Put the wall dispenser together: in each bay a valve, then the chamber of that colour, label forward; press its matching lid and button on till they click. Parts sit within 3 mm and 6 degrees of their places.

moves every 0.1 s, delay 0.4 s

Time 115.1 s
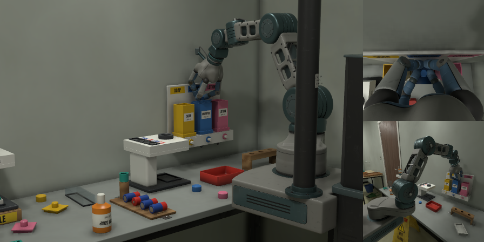C509 R515560785467582547592538498016t500489656i512500657m500524654r478500655e574499694

R500493500
R500488501
R500486500
R500488500
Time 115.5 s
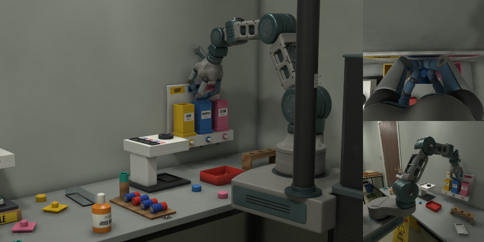C509 R516560785468583545593537497016t500489656i512500657m500525656r477500656e574499694

R500492500
hold
R500498500
hold
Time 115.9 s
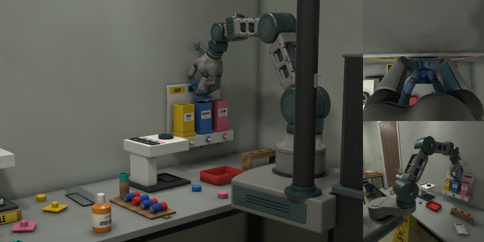C509 R516555785468584545593537497018t500489656i512500657m500527657r477500657e574498694

hold
hold
hold
hold
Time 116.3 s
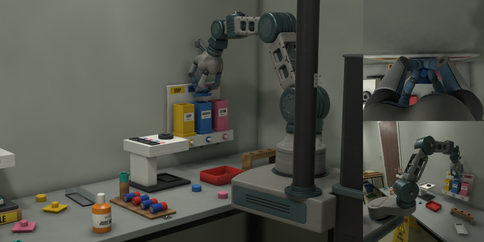C509 R516553785468583545593537497018t500489656i512500657m500527657r477500657e574498694

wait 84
R499501499505499501500
R499502498511498503500
R501503497513499503500
R501504496513499503500
R499505497513498503500
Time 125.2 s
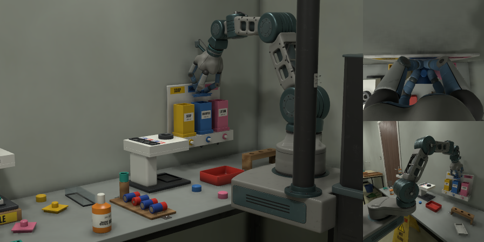C509 R516553785468583545593537497018t500489656i512500657m500527657r477500657e574498694

R500504497512498503500
R501504498508499502500
R500504499504499501500
R499505500
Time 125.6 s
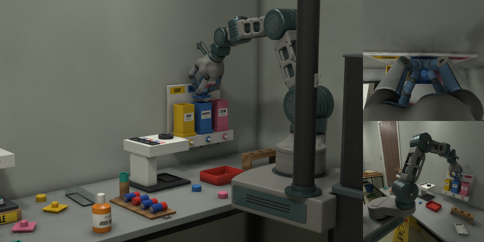C509 R515555784464573557591541505018t500489656i512500657m500527657r477500657e578495687

R500506499
R500505498
R500502497
R500500496e503501498
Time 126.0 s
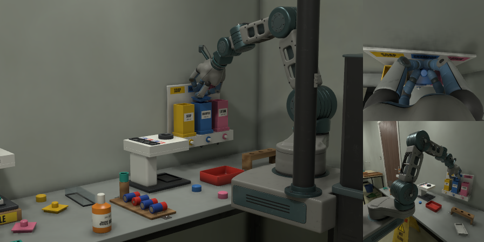C509 R515556783460564565590543512018t500489656i512500657m500527657r477500657e580494684

R500500496e503501498
R500501498496500500500e501502502
R499502501493500501500
R500502503491500501500
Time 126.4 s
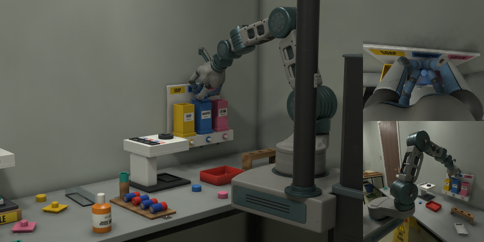C509 R515558783460564565590543513018t500489656i512500657m500527657r477500657e580494684

R500502503492500501500
R501502504493500501500
R501502505495500501500
R501505504496500500500
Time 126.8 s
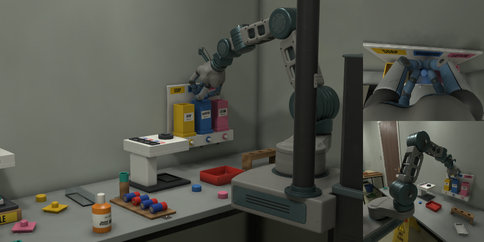C509 R515559782460567562589544510018t500489656i512500657m500527657r477500657e581495685

R499508502
R499510501
R499513501
R499517501
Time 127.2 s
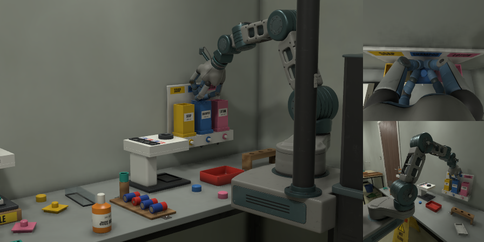C509 R516560784459573555589546506018t500489656i512500657m500526657r477500657e580496688

R500519500
hold
hold
hold
